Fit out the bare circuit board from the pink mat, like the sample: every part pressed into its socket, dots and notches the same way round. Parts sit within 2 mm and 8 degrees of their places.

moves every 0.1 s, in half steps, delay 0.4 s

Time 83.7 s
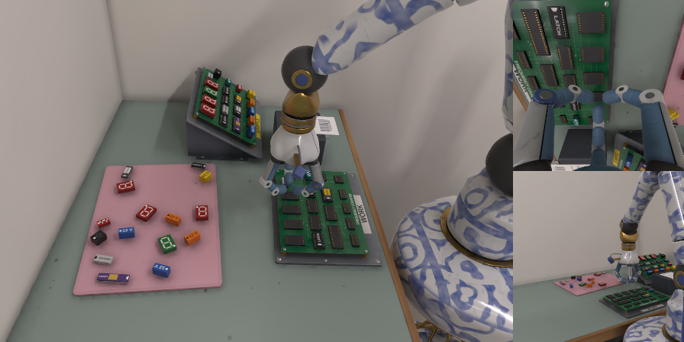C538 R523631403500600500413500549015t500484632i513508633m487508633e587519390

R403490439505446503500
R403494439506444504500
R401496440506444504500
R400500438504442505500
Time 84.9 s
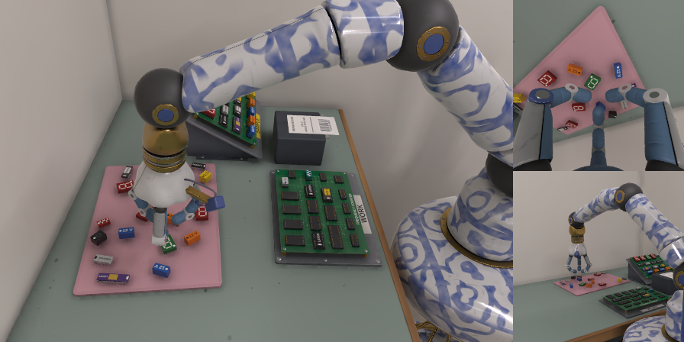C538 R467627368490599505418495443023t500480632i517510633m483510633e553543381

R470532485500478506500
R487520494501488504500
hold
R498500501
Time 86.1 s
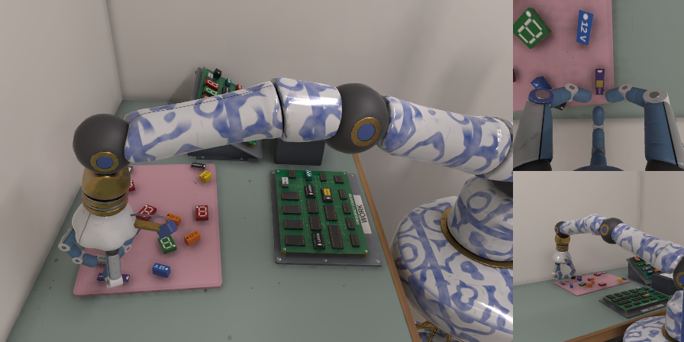C538 R448638355483599500450492414023t500480632i517510633m483510633e538572375

R500508500
hold
hold
R500498500
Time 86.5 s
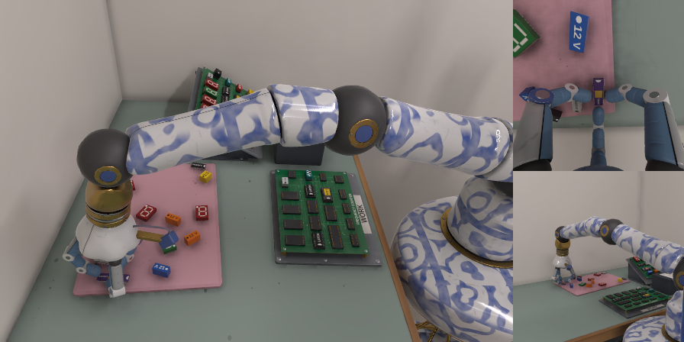C538 R448643355483599500449491414023t500480632i517510633m483510633e538573375

Rt500502502i499499501
hold
Rt500503500i497498498
Rt500504499i497498498
Rt500504498i497498498
Rt500504498i497498498
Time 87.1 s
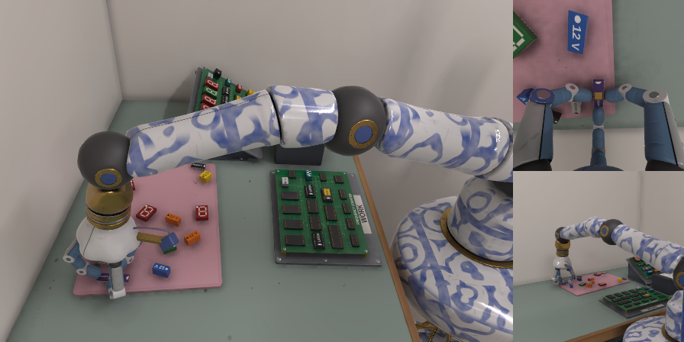C538 R448644355483599500449491414023t500481633i517510633m483510633e538573375

Rt500504498
hold
Ri498497498
hold
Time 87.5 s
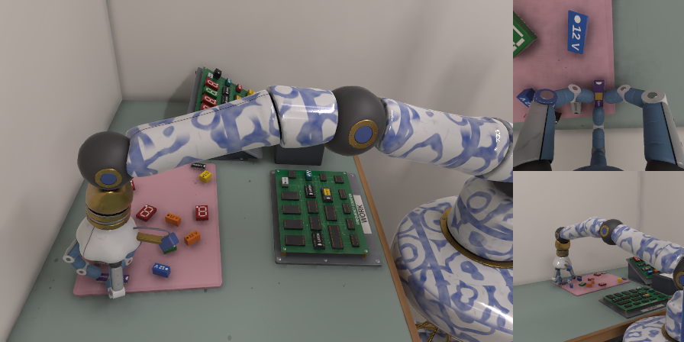C538 R448644355483599500449491414020t500484633i515509632m483510633e538573375

hold
R500494500
R500488500
R500472500
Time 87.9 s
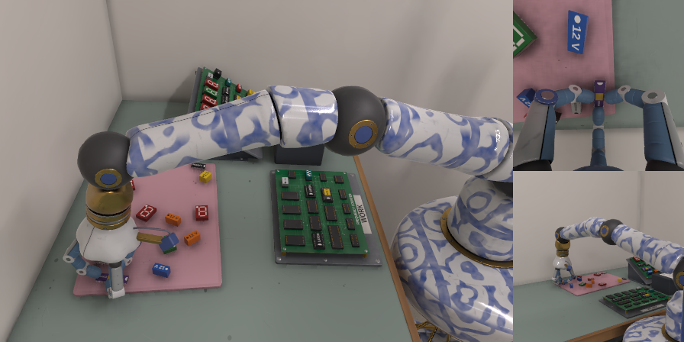C538 R448644355483599500449491414019t500485633i514510632m483510633e538573375

R500460500
R503470501
hold
hold
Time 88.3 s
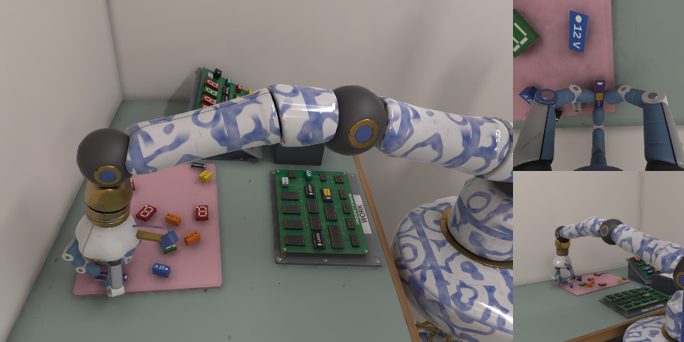C538 R448642355483599500449491414019t500485633i514510632m483510633e538573375

R500500500
R502498499
R511490503500508500500
R525484505500516500500
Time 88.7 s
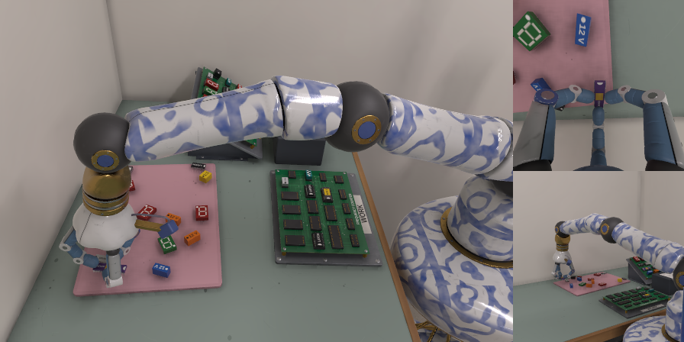C538 R448637355483599499449491414019t500485633i514510632m483510633e538571375

R547482508500524500500
R564486511500532500500
R576490513500538500500
R580496514500542500500
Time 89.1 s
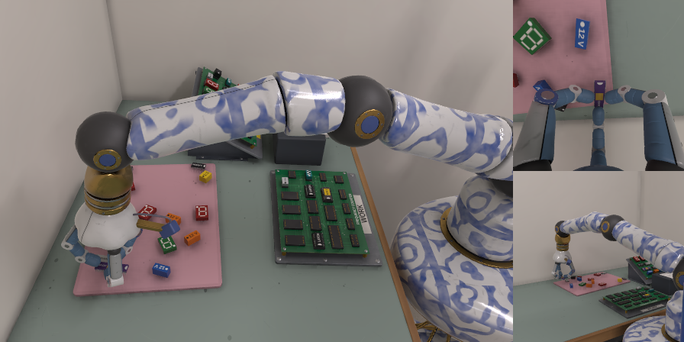C538 R450636356483599500446491416019t500485633i514510632m483510633e539569375

R582504513501544497500
R581508511501542497500
R575512511499538498500
R562516509499532498500
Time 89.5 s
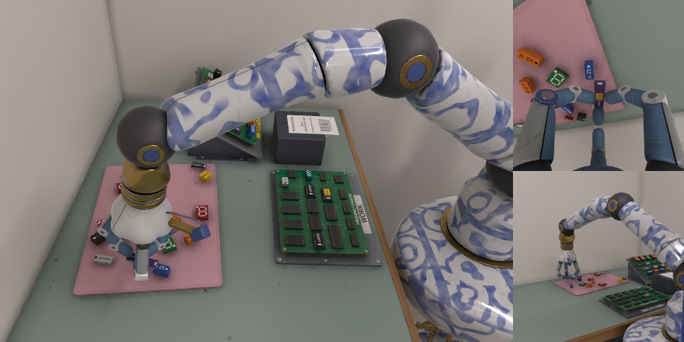C538 R463633358483598504427490432019t500485633i514510632m483510633e548550376

R542524507501524497500
R525528505501518497500
R509528501
R502526499
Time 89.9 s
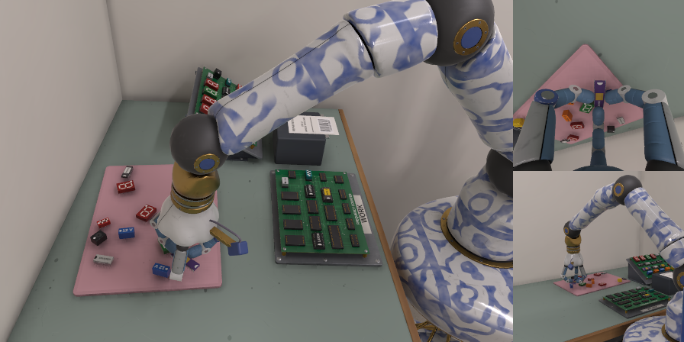C538 R480635361485598509410490457019t500485633i515510632m483510633e559538375

R500520500500500500500
R500514500
R500508500
hold
